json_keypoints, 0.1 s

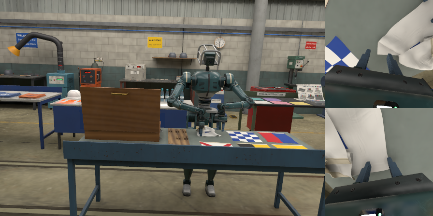R 399 -91 4, -1 0 -100, 100 0 -1, 48. L 399 83 51, 5 1 -100, -80 -60 -5, 48. Base. Camera 2496 -443 663, -98 0 -20, -1 100 3
{"right": {"points": [399.9, -90.8, 123.8, 365.1, -90.7, 4.1, 432.6, -91.0, 3.5]}, "left": {"points": [392.8, 82.7, 171.3, 372.0, 63.2, 50.0, 426.0, 103.7, 53.0]}, "base": [0.0, 0.0, 0.000]}

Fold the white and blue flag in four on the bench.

{"right": {"points": [400.1, -91.1, 122.7, 364.9, -91.0, 3.1, 432.4, -91.3, 2.3]}, "left": {"points": [386.5, 77.9, 172.5, 365.2, 54.7, 51.8, 414.4, 101.1, 53.2]}, "base": [0.0, 0.2, 0.000]}
